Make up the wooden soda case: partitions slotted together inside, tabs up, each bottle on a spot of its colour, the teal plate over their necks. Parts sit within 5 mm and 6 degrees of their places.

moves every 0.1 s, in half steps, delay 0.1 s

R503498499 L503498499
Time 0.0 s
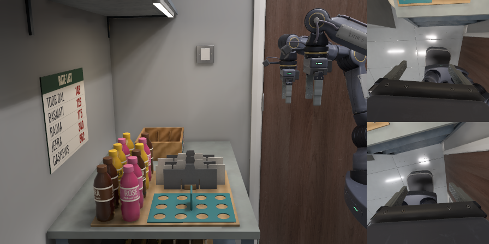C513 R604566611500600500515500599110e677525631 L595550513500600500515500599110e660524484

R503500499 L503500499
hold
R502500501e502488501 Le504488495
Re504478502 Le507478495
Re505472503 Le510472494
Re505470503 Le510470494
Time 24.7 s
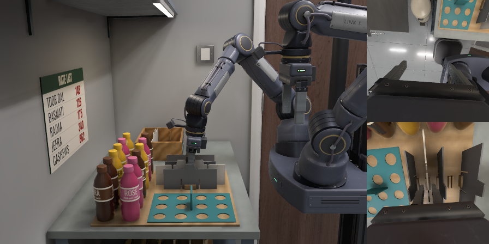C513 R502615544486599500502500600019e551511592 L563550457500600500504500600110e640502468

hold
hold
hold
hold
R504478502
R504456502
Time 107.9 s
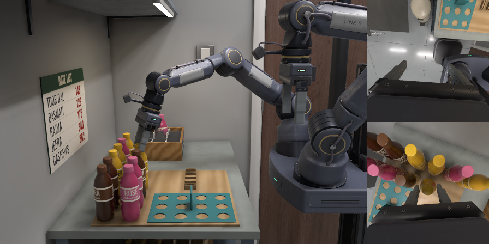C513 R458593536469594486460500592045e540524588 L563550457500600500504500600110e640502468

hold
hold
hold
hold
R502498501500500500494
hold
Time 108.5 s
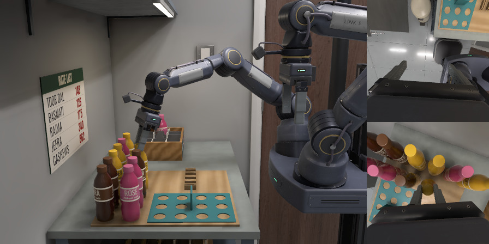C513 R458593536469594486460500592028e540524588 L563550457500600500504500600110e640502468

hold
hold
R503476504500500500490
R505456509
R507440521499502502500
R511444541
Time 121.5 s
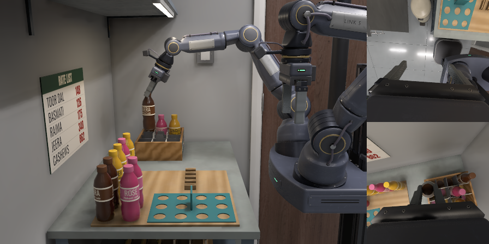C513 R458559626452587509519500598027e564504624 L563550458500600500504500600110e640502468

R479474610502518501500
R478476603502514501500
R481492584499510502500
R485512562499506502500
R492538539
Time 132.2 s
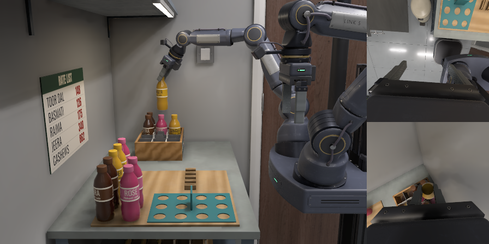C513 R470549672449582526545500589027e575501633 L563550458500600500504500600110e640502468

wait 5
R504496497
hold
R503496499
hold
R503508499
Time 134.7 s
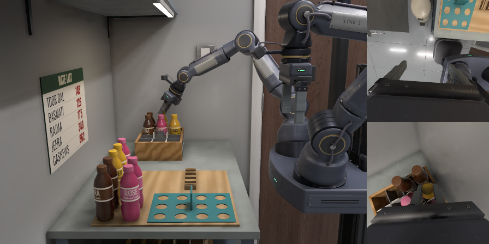C513 R470592671449582525545500589027e566508636 L563550458500600500504500600110e640502468

hold
R503498499
hold
hold
hold
hold
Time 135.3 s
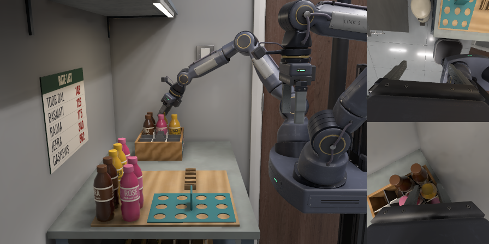C513 R470592671449582525545500589045e566508636 L563550458500600500504500600110e640502468

R503474499
R502448496e521488503
R498432486
R496436471500498500500
R486452442500494500500
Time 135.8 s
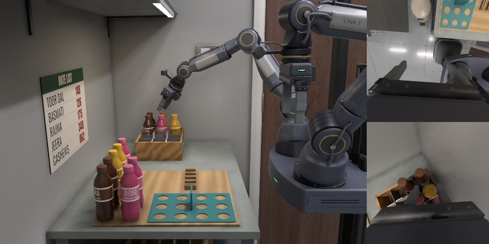C513 R469581668449582525545500589045e570505635 L563550458500600500504500600110e640502468

R481472417500492500500
R475488396500486500500
R474496389500480500500
R474498385500476500500
R474498380499474502500
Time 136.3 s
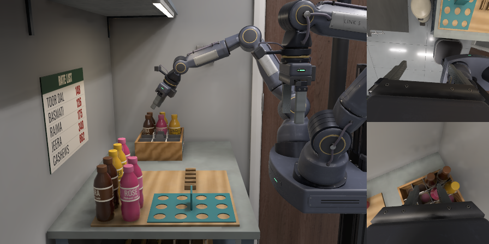C513 R462578643446582518532500595045e568503628 L563550458500600500504500600110e640502468

R473498382499474502500
R475498383500474500500
R473498382500474500500
R473498382500476500500
R473498382500476500500
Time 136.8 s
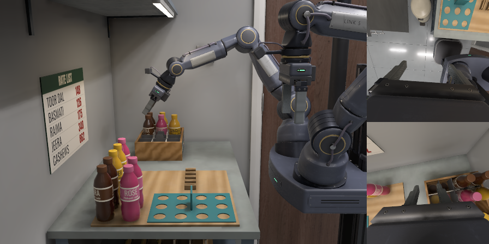C513 R455578613444582505510500600045e562504621 L563550458500600500504500600110e640502468

R473496382499474502500
R473496382499474502500
R474498385500476500500
R473498382500476500500
R475498383499474502500
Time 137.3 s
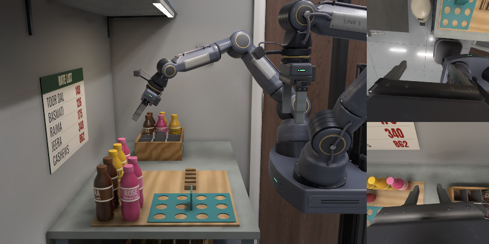C513 R447578583444582493488500599045e552510611 L563550457500600500504500600110e640502468

R475496383499476502500
R474498389500480500500
R479508407500488500500
R483520425499492502500
R492528458
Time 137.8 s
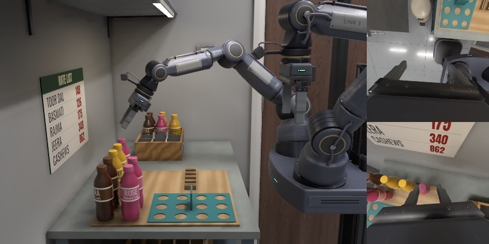C513 R441579557445582485473500596045e543519599 L563550457500600500504500600110e640502468

R497530479
R500520496
hold
hold
hold
hold
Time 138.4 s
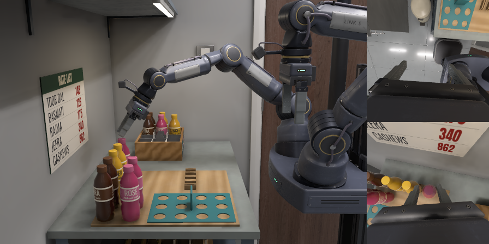C513 R440584553445582484473500596045e542521596 L563550457500600500504500600110e640502468

hold
R502498505
hold
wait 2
R502516501
R504534502
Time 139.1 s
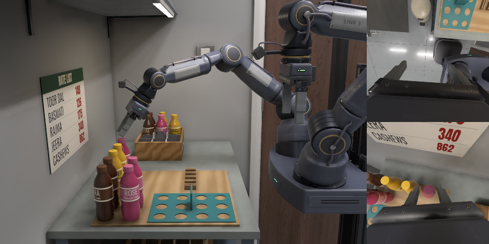C513 R440585554445582484473500596045e542521597 L563550457500600500504500600110e640502468

R503544504
R501534503
R502520501
hold
hold
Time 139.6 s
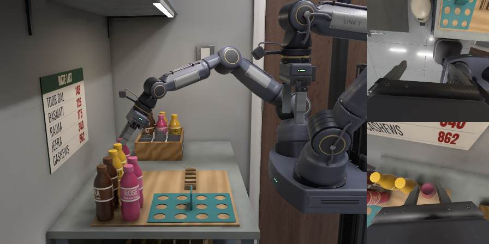C513 R440592554445582485473500596045e540523596 L563550457500600500504500600110e640502468

R504498502500500500478
hold
hold
hold
hold
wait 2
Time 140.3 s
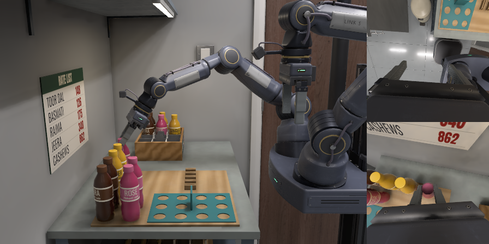C513 R440592554445582485473500596028e540523596 L563550457500600500504500600110e640502468

hold
R501478503498500499490
R504458506498500499490
R507440517499500502490
R515442532500502500500
R525446559500506500500e529464545
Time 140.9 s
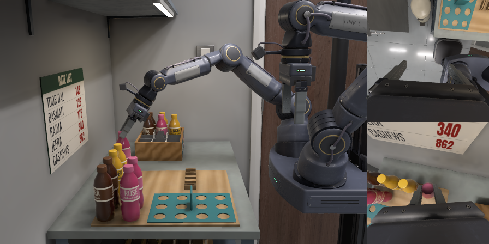C513 R441583557445582485473500596028e543519599 L563550457500600500504500600110e640502468

R533452583499510502500e539456557
R538456599499514502500
R541454607500520500500
R540456604500522500500
R539458602500522500500
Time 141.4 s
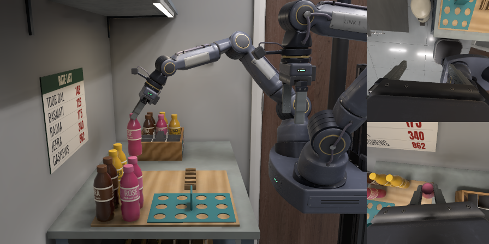C513 R451572581443582492487500599028e556507612 L563550457500600500504500600110e640502468

R540458604500524500500
R541456603500524500500
R542454605500524500500
R541458603500522500500
R540458604502524501500
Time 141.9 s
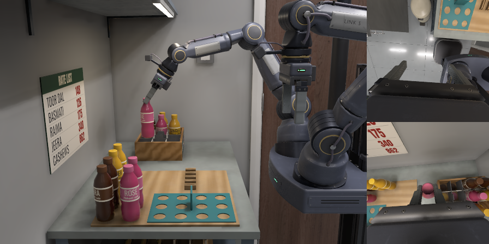C513 R461562607443582504507501600028e570499621 L563550457500600500504500600110e640502468

R540456604502524501500
R540456604500524500500
R541456603500524500500
R541458603500524500500
R541458603500524500500
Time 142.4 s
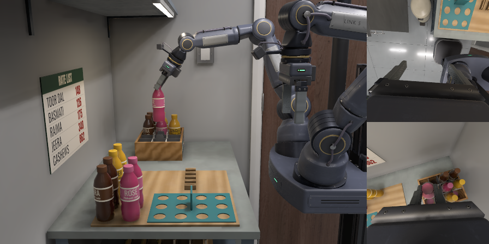C513 R471551633445582516528500596028e581496626 L563550458500600500504500600110e640502468

R543462608500524500500
R543468608500524500500
R544476606502522501500
R542482601502518501500
R538492590501512503500
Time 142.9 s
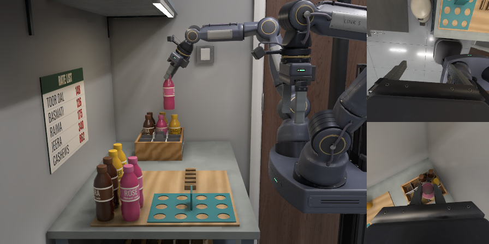C513 R481545660449582527546500589028e588495630 L563550458500600500504500600110e640502468

R530504570499506502500
R519518543500504500500
R509524522
R505518507
R504506502
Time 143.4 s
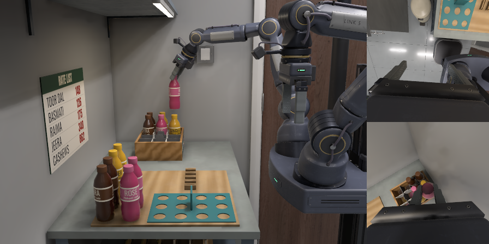C513 R485549671450582528549500587028e589495632 L563550458500600500504500600110e640502468

hold
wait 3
R502496496
hold
hold
R504498497
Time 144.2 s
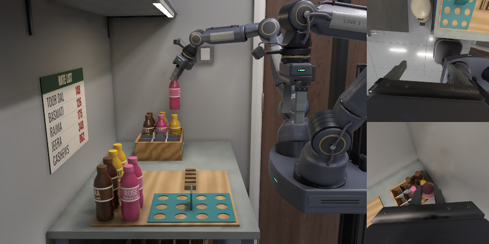C513 R485549671450582528549500587028e589495632 L563550458500600500504500600110e640502468

hold
R503496499
R503506499
R504526500
R504552500
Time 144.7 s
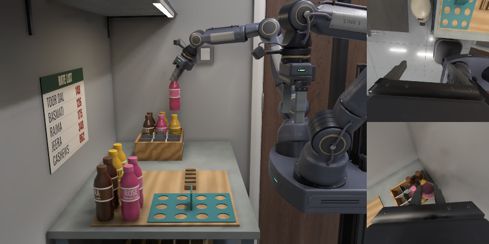C513 R486551671450582528549500587028e589495632 L563550458500600500504500600110e640502468

R504570500501498498500
R504574497
R503568499
R503560499
R504554500
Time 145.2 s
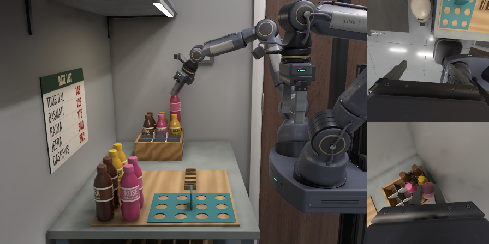C513 R486569671450582528549499587028e586497632 L563550458500600500504500600110e640502468

R503554499
R503562499
R503568499
R504568500
R504558500
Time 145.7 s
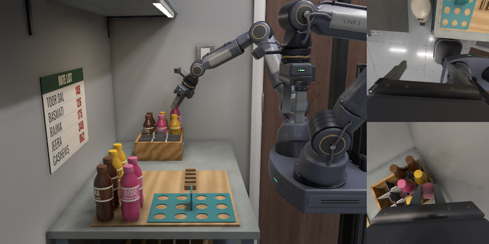C513 R486586671450582528549500587028e580499633 L563550458500600500504500600110e640502468

R503540499
R503524499500500500517
hold
hold
hold
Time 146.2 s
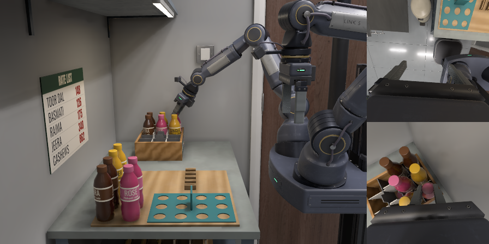C513 R486592671450582528549500587042e577501634 L563550458500600500504500600110e640502468

hold
R503500499
hold
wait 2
R500476500
R501454498
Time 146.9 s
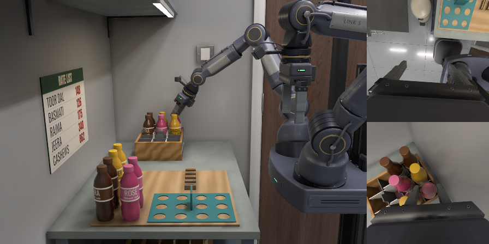C513 R486592670451582528549499587045e577500633 L563550458500600500504500600110e640502468

R501440489
R502446474500498500500
R500458446500492500500
R499476421500486500500
R498486408500484500500
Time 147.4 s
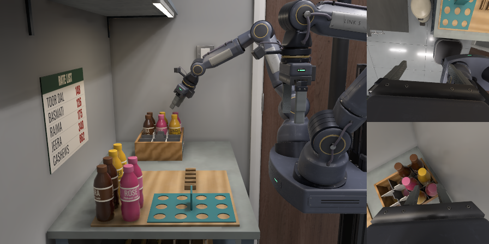C513 R485580663450582526545500589045e584497631 L563550458500600500504500600110e640502468

R499492412500484500500
R500494431500488500500
R501498453
R501498476
hold
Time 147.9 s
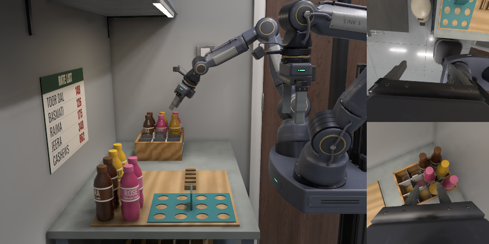C513 R485579645447582521537499593045e585495627 L563550458500600500504500600110e640502468

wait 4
R502500501
hold
hold
B500503500
B500514500
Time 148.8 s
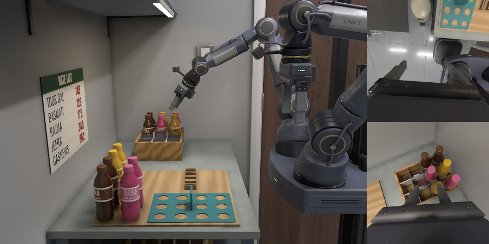C513 R485579645447582521537499593045e585495627 L563550458500600500504500600110e640502468

B500530500
B500544500
B500554500
L502500496 B500559499
B500561499
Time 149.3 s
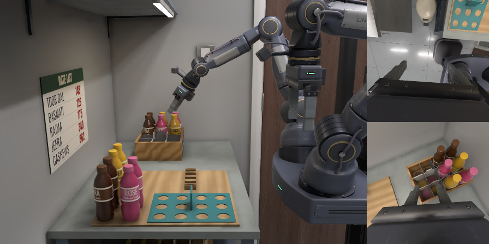C513 R484579623447582521537499593045e584495605 L562550435500600500504500600110e639502446

B500555500
B499545500
B500532500
B500516500
hold
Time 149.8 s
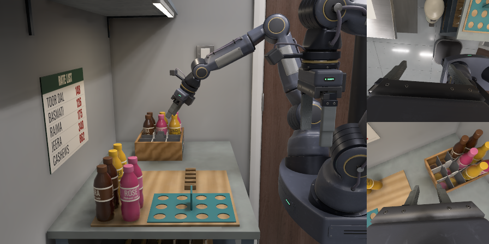C513 R483578601447582522537499593045e584495585 L561550414500600500505500600110e638502425

hold
hold
hold
hold
hold
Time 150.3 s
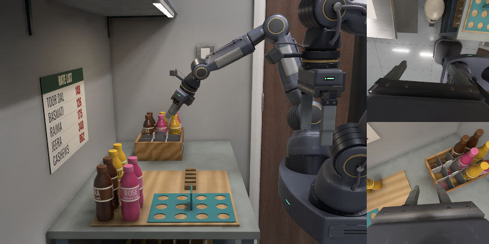C513 R483579602447582521537499593045e584495585 L561550415500600500505500600110e638502425

hold
R490498484
R478498463498496499500
R462498437498490495500
R451498423497484492500
R445498413498480490500
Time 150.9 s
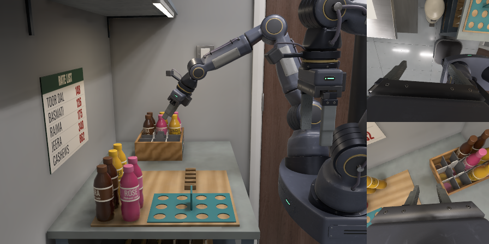C513 R477578593448584518533499595045e577497582 L561550415500600500505500600110e638502425

R444496410498478490500
R443496407496476489500
R443498407496476489500
R443498407497476487500
R443496407499476488500
